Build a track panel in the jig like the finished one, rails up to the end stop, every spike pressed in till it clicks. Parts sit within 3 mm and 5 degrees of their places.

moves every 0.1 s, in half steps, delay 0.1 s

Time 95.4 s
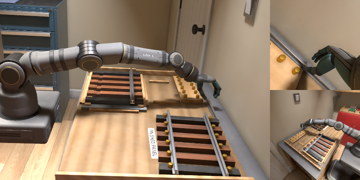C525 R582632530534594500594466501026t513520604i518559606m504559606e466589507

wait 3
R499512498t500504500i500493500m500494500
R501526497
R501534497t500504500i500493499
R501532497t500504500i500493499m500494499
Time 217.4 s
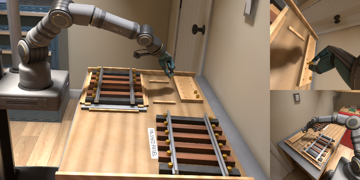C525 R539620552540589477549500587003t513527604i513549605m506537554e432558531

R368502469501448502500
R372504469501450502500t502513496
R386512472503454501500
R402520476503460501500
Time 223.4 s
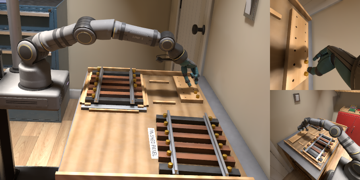C525 R570628548527590465579500561016t513520604i512559605m506537562e460582550

R517532501
hold
hold
hold
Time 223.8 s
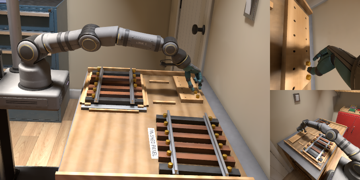C525 R572632549527589463581500559016t513520604i512559605m506537562e461586552

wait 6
R497500499
hold
hold
hold
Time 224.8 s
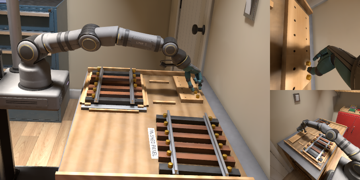C525 R572632548527589463581500559016t513520604i512559605m506537562e461585552

hold
R499510498t500504500i500495500
R497518499
R497520499t500504500i500495500
Rt500504500i501495500
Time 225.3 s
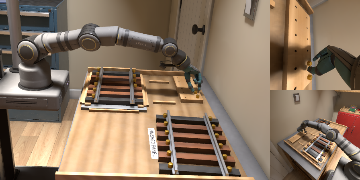C525 R571634548527589463581500559010t513523604i512555605m506537562e461585552

Ri501495500
Rt500503500i501495500
Rt500504500i500495500
Rt500504500i501494500
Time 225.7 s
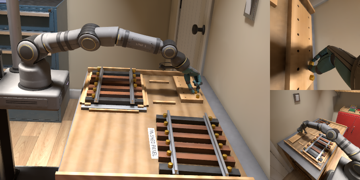C525 R571635549527589463581500559005t513526604i513552606m506537562e461585551

Rt500502500i500498499
R499498498t500504499i501493498
R501486497t501509497i502489496m500500497
R498468497t501511496i502487495
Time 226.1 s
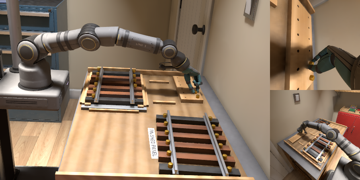C525 R571635549527589463581500559003t513527605i513550606m506537562e461585551

R484442493500494500500t500506498i501492497
R462424488500486500500t500504499i501494498m500500497
R430428478501474502500
R399446471501462502500t501506498m500500497
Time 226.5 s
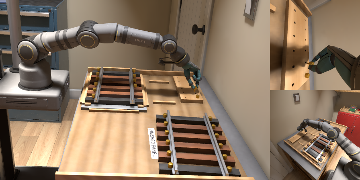C525 R568626547528589464578500562003t513527604i513549605m506537559e457576548

R377468466501454502500t501507498m500500497
R366482463500450500500t501508498i501493498
R365492464500448500500t501509497i502491497m500500498
R366496463500446500500t501510497i502490497m500500498
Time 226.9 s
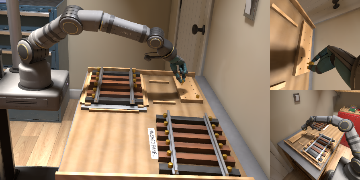C525 R547621541537589473559500581003t513527604i513549605m506537555e440563533

R366498463501446502500t501512497i502488496m500500498
R367500461501446502500t501512496i501487495e400494430
R367502461503448501500m500501499
R372504462503450501500
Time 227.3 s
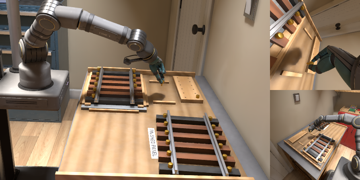C525 R529621536542589483536501593003t513528604i513549605m506537554e424560522

R384512466503454501500t501513496
R402520472501460502500
R433528480500472500500
R462530488500484500500
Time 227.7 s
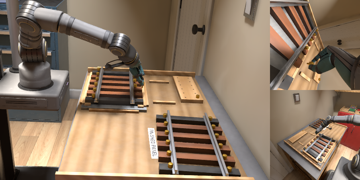C525 R511623532545589494512500599003t513528604i513549605m506538553e413562517

R483522496t501511496i502490496
R494512499t501507498i501494498
Rt501505498i501495498
Rt501505499m500499501
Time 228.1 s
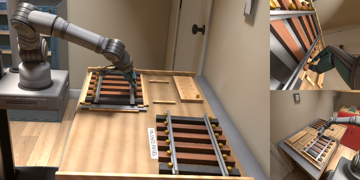C525 R507626531545589496508500600004t513527604i513549605m506538553e412563515

hold
hold
hold
hold
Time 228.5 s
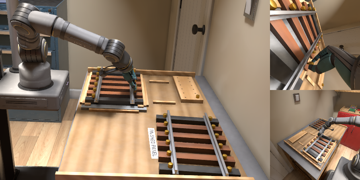C525 R507626531545589497508500600004t513527604i513549605m506537554e412563515

R500506500t501508498i501493498
R498510501t501509497i501492498
R499514503m500500499
R501512502
